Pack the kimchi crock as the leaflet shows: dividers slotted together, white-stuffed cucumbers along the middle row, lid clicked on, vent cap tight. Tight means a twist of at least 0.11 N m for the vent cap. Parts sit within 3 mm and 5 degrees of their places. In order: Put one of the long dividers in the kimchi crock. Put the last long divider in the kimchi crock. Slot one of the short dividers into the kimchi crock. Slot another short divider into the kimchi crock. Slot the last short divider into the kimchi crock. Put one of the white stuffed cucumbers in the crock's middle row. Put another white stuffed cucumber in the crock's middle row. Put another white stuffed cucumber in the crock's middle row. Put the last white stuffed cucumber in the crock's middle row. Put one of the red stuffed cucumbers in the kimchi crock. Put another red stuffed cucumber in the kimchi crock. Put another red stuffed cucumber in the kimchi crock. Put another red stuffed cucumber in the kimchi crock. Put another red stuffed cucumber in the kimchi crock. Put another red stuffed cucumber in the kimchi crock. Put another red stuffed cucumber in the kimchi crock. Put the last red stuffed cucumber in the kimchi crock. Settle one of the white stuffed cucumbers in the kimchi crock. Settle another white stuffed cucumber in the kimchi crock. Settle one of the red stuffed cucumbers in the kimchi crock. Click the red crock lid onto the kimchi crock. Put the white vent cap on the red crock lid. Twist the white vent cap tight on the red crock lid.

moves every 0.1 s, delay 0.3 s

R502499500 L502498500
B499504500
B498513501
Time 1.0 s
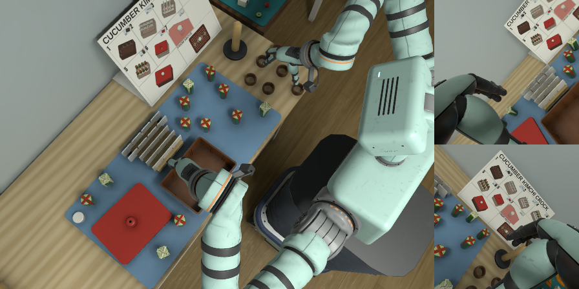C572 R546696368500600500423500563081t513490603i518589604m503590605e609653414 L490688294500600500577500437081t513510603i518411604m503410605e512680215

R500498498 B496525503
B494536504
B492546505
B491555505
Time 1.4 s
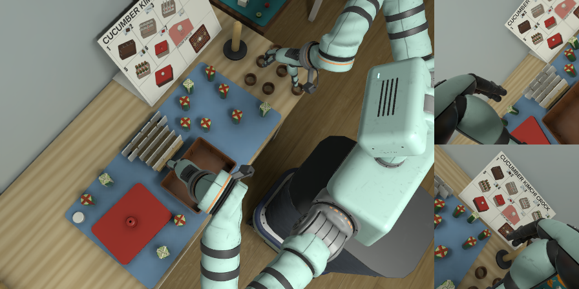C572 R545697366500600499422500563081t513490603i518589604m503590605e608653411 L489687292500600499578500437081t513510603i518411604m503410605e511680212

B490560506
L501499499 B489561506
B489561506
B490558506
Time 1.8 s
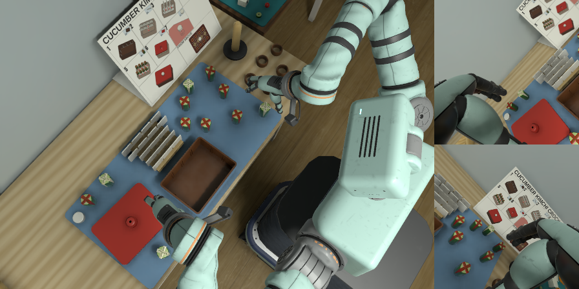C572 R533696345500600500421500562081t513490603i518589604m503590605e596653394 L478688270500600500579500438081t513510603i518411604m503410605e502681194

B491551506
B493543505
B495533503
B497521502
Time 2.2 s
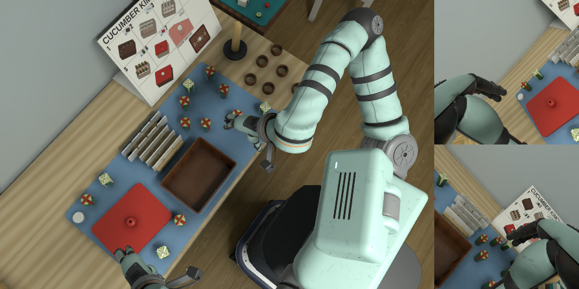C572 R519696319501600500420500560081t513490603i518589604m503590605e582653370 L465688243501600500580500440081t513510603i518411604m503410605e491680168

B498509501
hold
hold
hold
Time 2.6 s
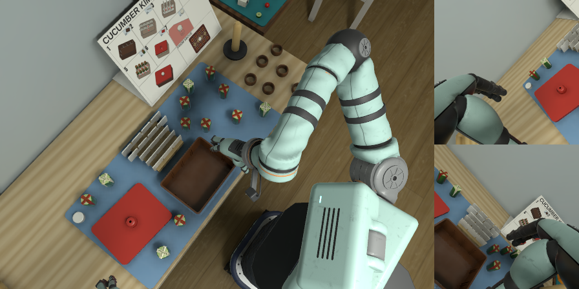C572 R512696307501600500420500560081t513490603i518589604m503590605e574654357 L459688231501600500580500440081t513510603i518411604m503410605e485679154

hold
hold
hold
hold
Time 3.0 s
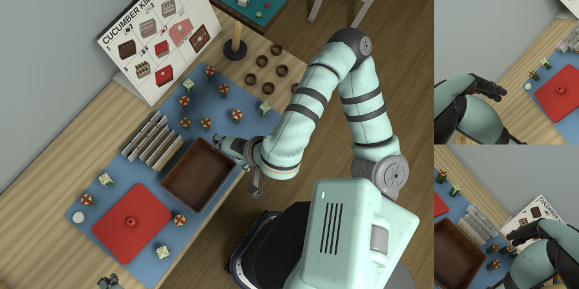C572 R513696309500600500420500560081t513490603i518589604m503590605e574653356 L460687232500600500580500440081t513510603i518411604m503410605e485680153

hold
hold
Le496504502
Le492508504
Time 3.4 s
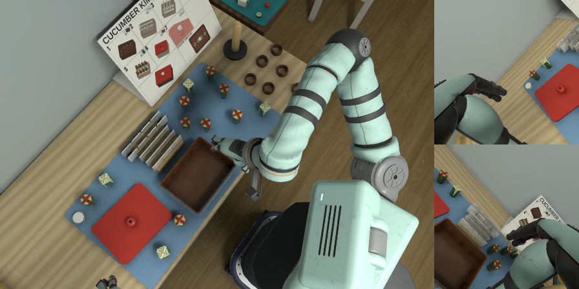C572 R513696308501600500420500560081t513490603i518589604m503590605e573653356 L460688232500600500580500440081t513510603i518411604m503410605e485680153

Le490509506
Le489510507
Le488512508
R502500501 L502499501t500498501i500502501m500502500e487513510
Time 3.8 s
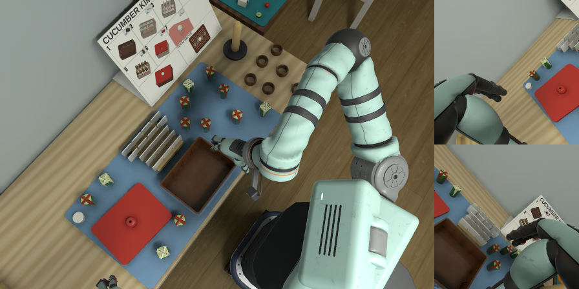C572 R513696308501600500420500560081t513490603i518589604m503590605e573653356 L460688232500600500580500440081t513510603i518411604m503410605e483682154

R503506511500499500500 L500505511t500493501i500507501m500508500e489506510
R505514523 L498512524t500489501i500511501m500512500e490497513
R507524537500498500500 L495518539t500488500i500512500m500512500e481499525
R508532548500496500500 L494525551t500488500i500511500m500512500e469512541
